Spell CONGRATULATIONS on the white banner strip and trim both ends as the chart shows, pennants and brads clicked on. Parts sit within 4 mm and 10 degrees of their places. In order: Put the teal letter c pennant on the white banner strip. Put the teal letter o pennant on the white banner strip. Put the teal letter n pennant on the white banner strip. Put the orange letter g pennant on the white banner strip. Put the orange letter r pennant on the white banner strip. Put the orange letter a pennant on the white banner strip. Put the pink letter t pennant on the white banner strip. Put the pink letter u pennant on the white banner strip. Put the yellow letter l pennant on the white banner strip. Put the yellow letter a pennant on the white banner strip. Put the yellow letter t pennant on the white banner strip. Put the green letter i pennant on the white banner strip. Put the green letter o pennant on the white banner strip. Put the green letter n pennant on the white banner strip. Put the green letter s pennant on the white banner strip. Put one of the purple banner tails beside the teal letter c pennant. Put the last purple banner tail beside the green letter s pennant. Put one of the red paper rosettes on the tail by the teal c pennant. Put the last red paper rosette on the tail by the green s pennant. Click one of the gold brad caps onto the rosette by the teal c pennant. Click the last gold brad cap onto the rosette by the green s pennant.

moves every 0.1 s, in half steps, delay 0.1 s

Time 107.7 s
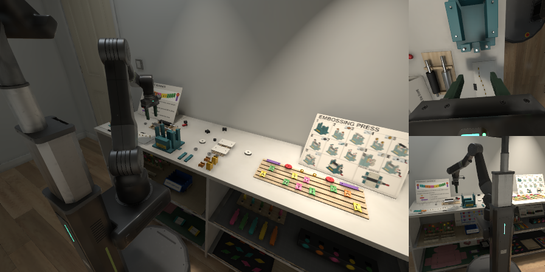C529 R418621529499600500448500414057e415517448

R599488454
R601494455499502498500
R601498455
R601500455
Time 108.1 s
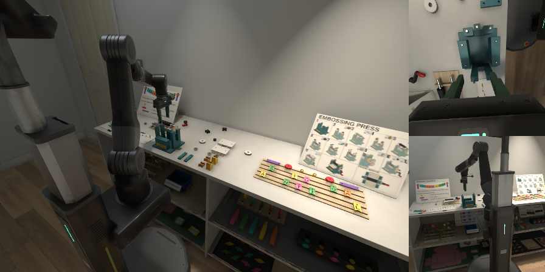C529 R440618520499600500448500415057e422514441

R599500456
R599504456
R601508457
R601510457500502500500
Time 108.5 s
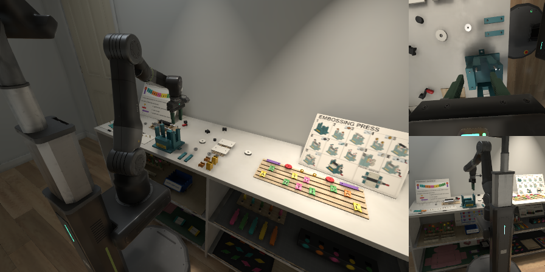C529 R461619510499600500448500415057e428513438

R599512456
R599514456
R601518457
R601520457
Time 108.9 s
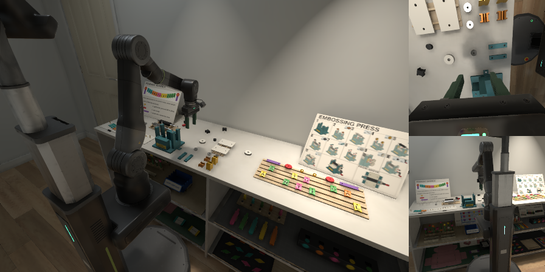C529 R483622500499600500447499415057e435514438

R599522456499502498500
R598522458
R598522458
R598522458
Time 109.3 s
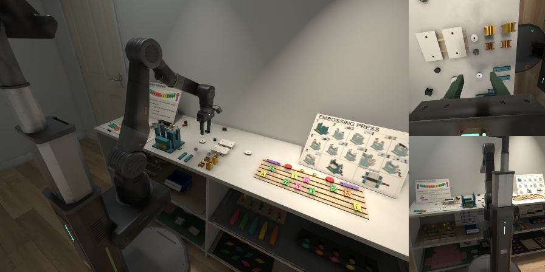C529 R505626491499600500446499416057e446517441

R597522456
R597522456
R596522458
R596524458
